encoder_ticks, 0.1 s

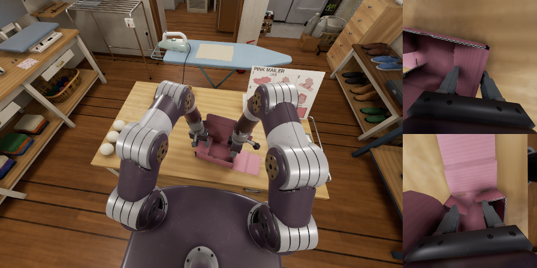R joints -12 40 29 98 -3 11 -65, 420 -115 74, 3 0 -100, -98 18 -3, 54. L joints -12 44 35 80 30 25 -27, 445 61 58, -5 -20 -98, 20 96 -21, 50. Torso joints 823. Base. Camera 10 10 845, 54 7 -84, 13 -99 0
1913,2502,2377,3161,2013,2179,1309,54,1912,2551,2442,2956,2386,2327,1737,50,823,0,0,2048

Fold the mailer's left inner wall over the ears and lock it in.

1914,2519,2379,3152,2024,2179,1297,55,1860,2603,2384,2982,2146,2273,2010,42,822,0,0,2048
